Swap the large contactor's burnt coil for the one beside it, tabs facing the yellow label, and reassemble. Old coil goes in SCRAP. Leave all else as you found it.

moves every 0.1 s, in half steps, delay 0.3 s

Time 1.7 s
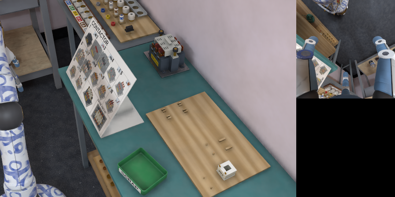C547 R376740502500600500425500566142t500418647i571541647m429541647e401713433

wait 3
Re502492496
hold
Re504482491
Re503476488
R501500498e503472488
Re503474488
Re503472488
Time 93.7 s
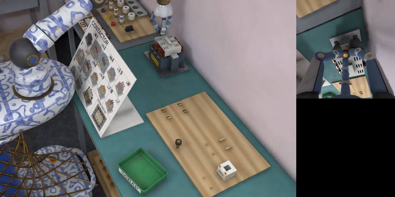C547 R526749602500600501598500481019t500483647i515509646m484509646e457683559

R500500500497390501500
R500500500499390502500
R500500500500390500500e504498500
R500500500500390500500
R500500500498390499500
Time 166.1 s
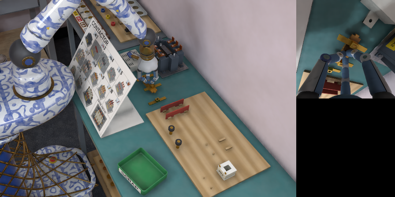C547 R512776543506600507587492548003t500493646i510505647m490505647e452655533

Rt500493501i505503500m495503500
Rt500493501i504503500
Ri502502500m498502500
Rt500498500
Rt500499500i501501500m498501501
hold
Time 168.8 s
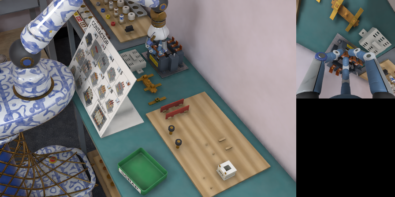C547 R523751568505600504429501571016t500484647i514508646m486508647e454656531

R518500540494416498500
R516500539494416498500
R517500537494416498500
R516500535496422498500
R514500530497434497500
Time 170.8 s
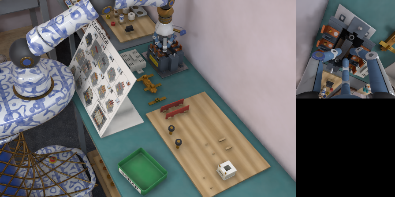C547 R530761585505600503413506451026t500479647i518510646m482510647e466674536

hold
hold
R500500500498500504500
R500500500496500509500
hold
hold
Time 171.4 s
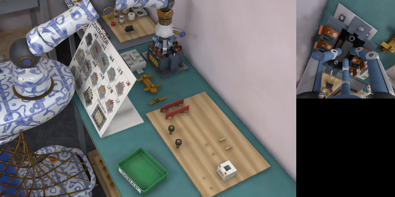C547 R530762585505600503413505451026t500479646i518510646m482510647e467675536

R500500500
hold
hold
R498500499t500502500i498499500m503499500
Rt500508500i493496500m508496500
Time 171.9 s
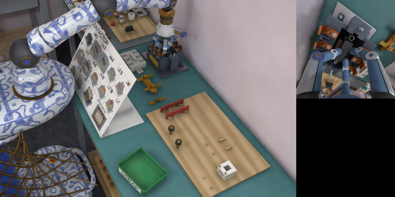C547 R530762585501600501413501451026t500479646i518510646m482510647e468677537

R498502499t500502500i499500500m502499499
R497502497t500505498i494497498m506496497
R495504496500500500500t500505498i494496497m506496497
hold
R497504497501500498500
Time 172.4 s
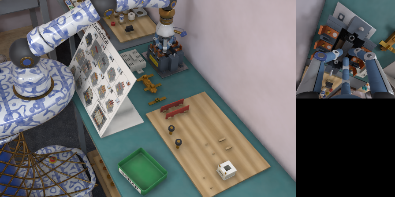C547 R530762585501600501413502451017t500482646i515508646m487508646e467676537

R496504498i498498499
hold
hold
hold
hold
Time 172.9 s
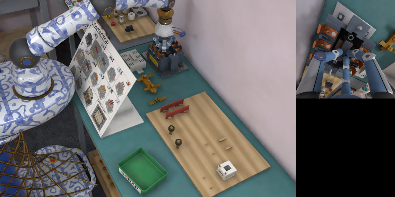C547 R529762585503600502413504451008t500485646i509505644m491506644e467675536

R501500498500500500500i501500500m499500500
R502494501t500497500i504503501m495503501
R504492502501500498500t500492501i509506502m490506502
R506490502502500496500t500490501i511506502m488507502
R504494502502500494500
R500496500
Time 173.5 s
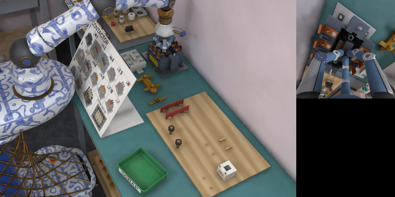C547 R530761585504600502413504451015t500483646i513508645m487507645e467674536

R498498499501500498500
hold
hold
hold
hold
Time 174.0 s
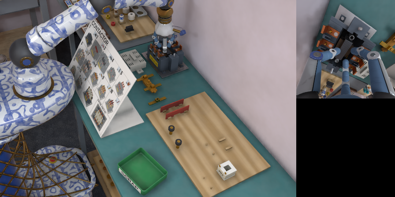C547 R530760585506600503413507451033t500476646i521512646m479512646e466672535

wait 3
R499502502t500504500i497498500m503498500
R501502503t500503499i496498499m504498499
R502504501t500501500i499500500m501499500
R500504500t500501500i499500500m501499500
R500506500t500504499i496498498m504498498
R500506500t500499500i500500501m501500500
R500504500t500502499i496498499m504498499
R500504500t500499501i501501501m499501501
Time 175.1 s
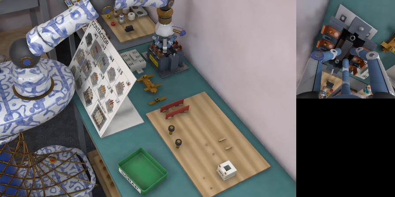C547 R530761586506600503413507451026t500479646i518511646m481511646e466673536

R500504500t500501500i498499499m501499500
Rt500499501i502501501m498501501
R499502497
hold
Rt500499501
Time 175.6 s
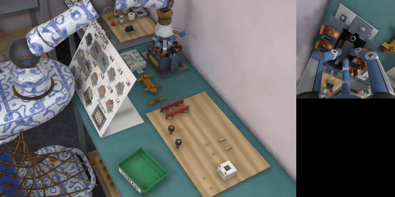C547 R531762586506600503413507451022t500480646i516510645m484510646e466674536

hold
hold
hold
R500502500501500498500t500503500i498499500m502499500
R498502499t500505500i496498500m503498500
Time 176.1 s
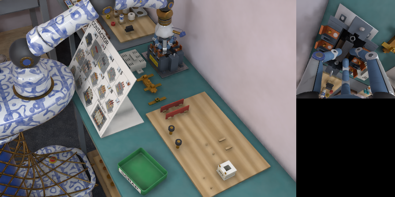C547 R530763585506600503413507451024t500480646i518510646m482510646e466674536

R496502498502500496500t500499500
R496504498503500497500i496497500m504498500
R496504498503500497500i496497500m504498500
R496504498502500494500i496497500m504498500
R496504498502500494500i496497500m504498500
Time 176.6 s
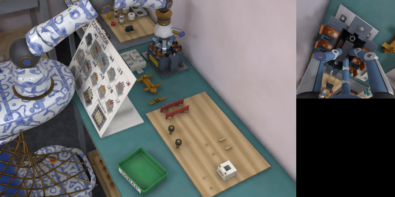C547 R530763585509599505413510451020t500480647i514509647m485509646e465671535

R496504498502500496500i495497500m504497500
R499504497502500496500i495497500m504498500
R499504497502500496500i495496499m505498500
Ri495496499m505498500
R500504500501500498500m505498500
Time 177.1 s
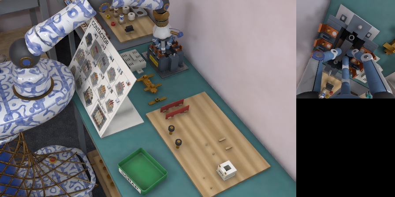C547 R529763585513599507414515451013t500479647i509506647m490505647e464668533

R500504500t500503499i497498498m503498498
Rt500505498i494496496m506497496
Rt500507497i492495494m507496494
Rt500512495i486491490m513492491
R500504500499500502500t500517492i480488485m519489486
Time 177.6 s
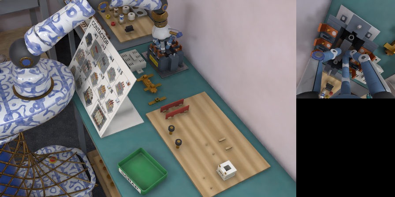C547 R529763585515599508414517452008t500479647i505504647m493504646e463667533

hold
R502504501
hold
Rt500517492
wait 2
R500502500
hold
R500498500
R500494500
R502488501
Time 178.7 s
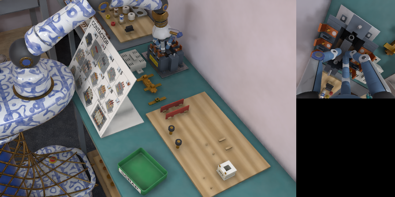C547 R529763585514599508414516451007t500479646i505504646m494504646e464668533

R501484498
hold
R500494500
hold
hold
R500482500
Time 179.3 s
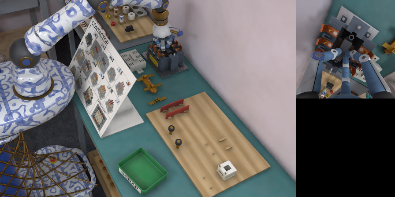C547 R529761585514599508414516451007t500479646i505504646m494504646e463667533

R500464500
R498444499
R499434497500502500500
R504438486502516501500
R508452471501532503500
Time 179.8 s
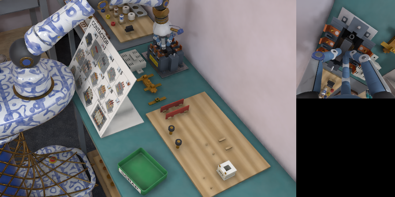C547 R530756585514599508414516451007t500479646i505504646m494504646e462664532

R513472453500548504500
R515486443500560506500
R518496436498568504500
R518502436497570503500
R518508436497568501500
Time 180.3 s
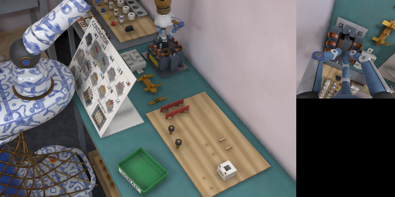C547 R531744577513599505404514477007t500479646i505504646m494504646e459660529

R518514436497568501500
R516520435498568499500
R515526437496568498500e506512507
R515534437495568496500
R517542438495566496500
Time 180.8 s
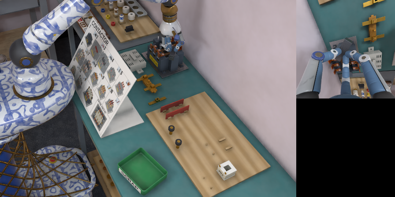C547 R536746560510599495408511539007t500479646i505504646m494504646e460661528

R517554440496564494500
R513566447496556494500
R508570466496536494500
R504570484499516497500
R500558496
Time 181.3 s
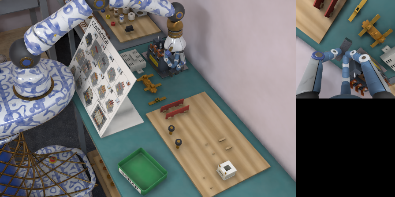C547 R541758544508599486447516584007t500479646i505504646m494504646e464668530

R500540500500502500500
R500520500
hold
hold
hold
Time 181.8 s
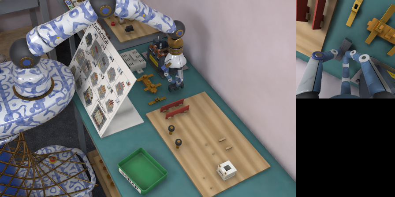C547 R542774540507599485459517589007t500479646i505504646m494504646e468674531

hold
R498500499501498503500
R501502498505496504500
R501504498
R501506498501500503500
R499506502
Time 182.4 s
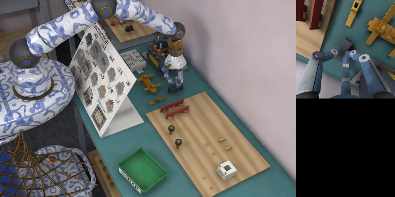C547 R542775540506599486457515589007t500479646i505504646m494504646e469675530

R500506500
R500498500
hold
R500498500
R498498499
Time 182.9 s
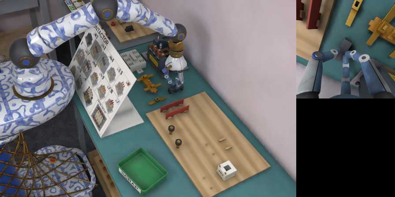C547 R542776540505599487457514589007t500479646i505504646m494504646e470676530

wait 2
R500500500
Rt500513494i488492490m512492491
Rt500506498i502499497m499500497
Rt500502500i511505500m490505500
Rt500501500i512505501m489505501
Ri511505502
Ri505502501
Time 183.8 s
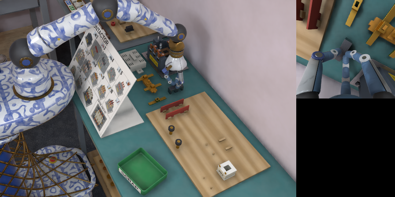C547 R542776540505599487457514589009t500480646i506505645m493505645e470676530

Rt500499501
hold
R499498497
R501496498t500498501
R501492498
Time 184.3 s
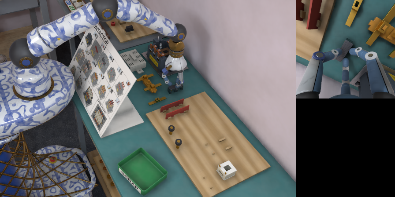C547 R542775540505599487457514589023t500481646i517510647m483510646e470676530

R501488498
R501480498
R500472500t500500499
R499454502500502500500
R498438504501510498500
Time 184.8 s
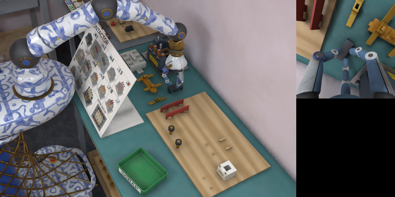C547 R542773540505599487457514589024t500480647i518510647m483510646e469675529

R498436516499534491500
R496442531497562486500
R495454539498578484500
R494466541500582480500
R494472541500584478500
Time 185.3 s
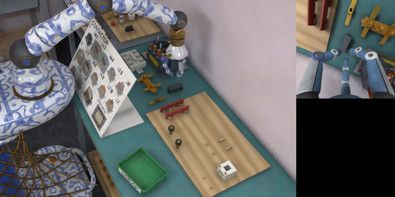C547 R542758543507599485481516597024t500480646i518510647m483510646e464668532

R493476543500584478500
R494480541501584477500
R493484543502584475500
R491486542504584474500
R492488540504584474500
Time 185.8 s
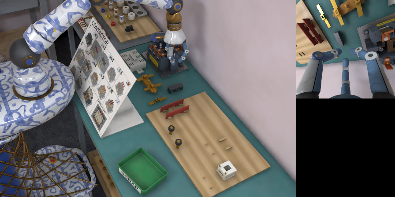C547 R540751554511597478556512582024t500480646i518510647m483510646e459668543

R494490541505582472500
R493492543506582470500
R491494542507582468500
R494496541507580468500
R494500541507580468500
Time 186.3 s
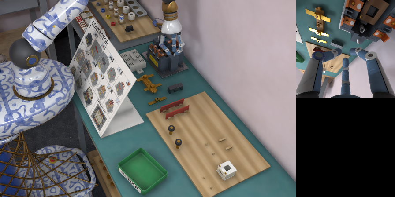C547 R538748565515595472598490519024t500480646i518510647m483510646e454672554

R493500543509580467500
R493500543510580465500
R494498541511578463500
R494500534509566467500
R493500527506552474500
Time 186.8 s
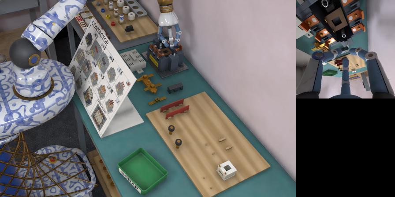C547 R536748576519592465578464448024t500480646i518510647m483510646e451679564

R498500516504530486500
hold
hold
hold
R499516497501500498500t500497500i503502500m497502500
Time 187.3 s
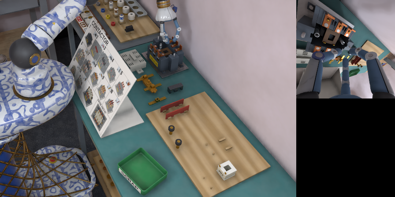C547 R535748581521590462544456422024t500480646i518510647m483510646e450685567

R500536496
R499552497
R501558498
R502548501
R500532500
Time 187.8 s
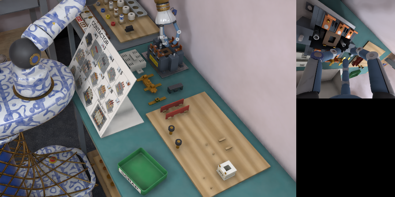C547 R535755581522590462544456422030t500477646i520511647m480511646e449686569

R501522498
R500514500
R500506500
hold
hold
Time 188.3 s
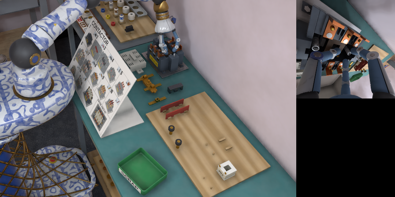C547 R535763581522590462544456422031t500477646i520512647m480512646e450690570

hold
R500502500t500504500i496498500m504498500
R500504500
R500504500502500501500t500504500i496498500m504498500
R500502500504500502500t500504500i496497500m504498500
R501502498507500505500t500504500i496497500m504498500e503500497
R502502496512500507500t500502500i495497500m504497500
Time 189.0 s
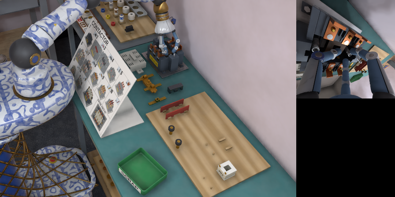C547 R535764581522590462544456422024t500480646i517510647m483510646e450690570

R503502493518500510500t500498500i495498500m504497500
R504502491523500512500i495498500m504497500
R504504491526500515500i495497500m504498500
R504506491528500516500i495497500m505498500
R504508491532500518500i495497500m505498500
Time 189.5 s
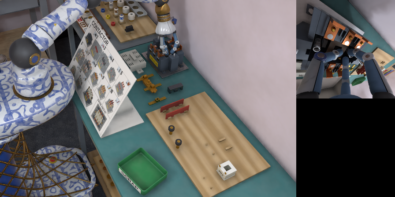C547 R535765581516595472546468418013t500482646i511506647m488507647e453687566

R504508491530500517500i496498500m505497500
R502506494519500512500t500501500i496498498m503498498
R500506500t500504499i493496495m506497496
R498504506502500501500m506497496
R496504505
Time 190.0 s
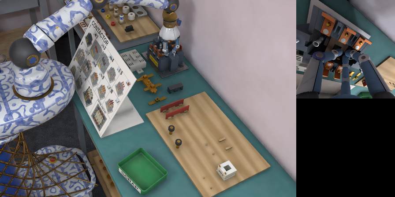C547 R536765580502600497549496413006t500481646i506503648m493504648e460683556

hold
hold
hold
Rt500507497i487493492m512494492
Rt500515493i478488484m521488484
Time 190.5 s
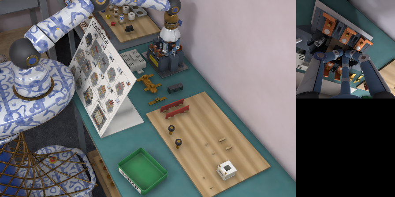C547 R535766581501600499549499413003t500485645i505503647m494503646e460683556

Rt500520489i472484476m527485477
Rm527484477
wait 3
R499502502
R500498500
R500492500
R501484498504500502500
R501476498506500502500t500520488
R499474497505500504500
R498474499505500504500
R500484500
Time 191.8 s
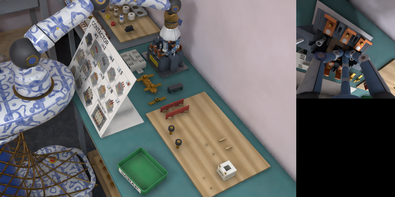C547 R535764581501600501549500413002t500485646i505502646m495503646e460682555

hold
R500498500
hold
R500494500
R500482500
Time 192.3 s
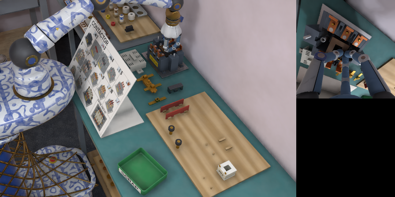C547 R535760581499600503549503413002t500485646i505503646m495503646e460681553

R500466500
R498446499
R499432497
R501438483502502501500
R505452463502506501500
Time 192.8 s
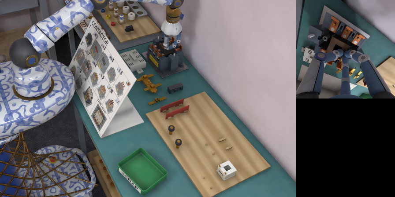C547 R535753581499600503549503413002t500485646i505503646m495503646e460679553

R508472434500510500500
R510486409500514500500
R510500394500516500500
R509506385499516502500
R506510383499518502500
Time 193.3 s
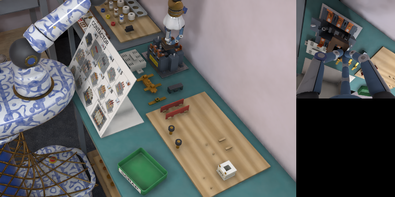C547 R537743568499600504543504410002t500485646i505502646m495503646e459671547

R501510383498518499500
R497510384498518499500
R497510384500518500500
R493512382500518500500e506490466
R488510382500518500500
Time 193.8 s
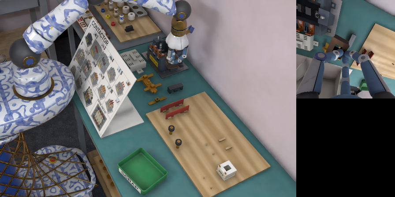C547 R538746537500600503528503404002t500485646i505502646m495503646e459664536

R485510385498518499500
R483510385497518501500
R481512386499518502500
R475512388500518500500
R471510388500518500500
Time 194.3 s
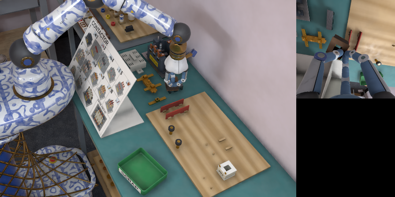C547 R536749506500600503511503401002t500485646i505502646m495503646e461662526

R468510389498518499500
R466510388498518499500
R464510389500518500500
R461510391500518500500
R458512393500518500500
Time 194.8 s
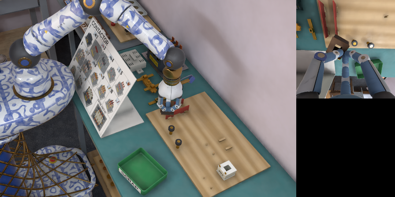C547 R529753476501600503495503400002t500485646i505502646m495503646e463661513

R453512394500518500500
R451510395500518500500
R448510396500518500500
R448512400498516499500
R449514409498516499500
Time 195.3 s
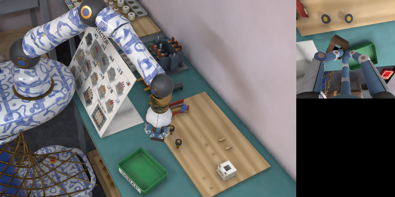C547 R517756447502600503478504403002t500485646i505502646m495503646e464662498

R453516422500514500500
R465518444499510502500
R480518466
R491510485500502500500
hold
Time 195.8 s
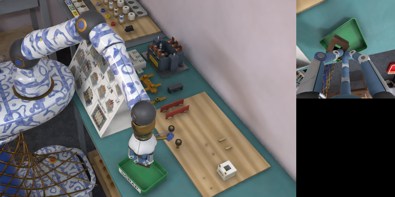C547 R505761425502600503465503406002t500485646i505502646m495503646e463666485

R500498500
hold
hold
hold
R503510503498500499500
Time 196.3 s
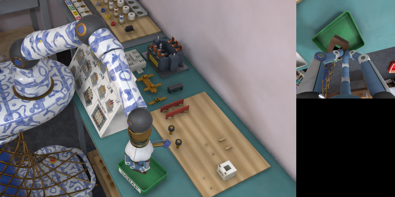C547 R504762423502600503464503407002t500485646i505502646m495503646e463667484

R507524505e512514507
R505534504
R502536501
R499528502
R499516502
R500510500
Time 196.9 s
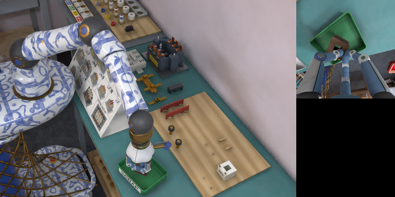C547 R505768423502600502464502407002t500485646i505502646m495503646e466670484

R498508499
hold
hold
R500498500
hold
